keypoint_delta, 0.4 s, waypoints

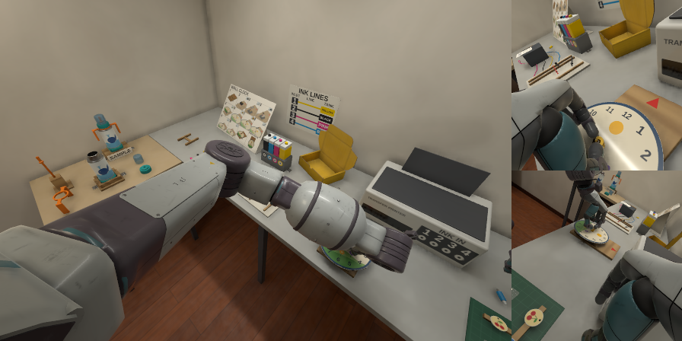R 740 580 233, -8 99 -9, -84 -2 55, 27, tips 22 25 153, 22 90 155, 9 54 93. L 318 674 378, 16 98 9, 45 1 -89, 2, tips 25 -41 133, 27 -72 136, 9 -55 84. Base. Camera 717, 0 66 75, 100 0 0

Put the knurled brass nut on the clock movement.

R500500500504500497496500502t500500500i500500500m500500500 L500503500497500505502500497t500497499i500502499m500500500 B500500500
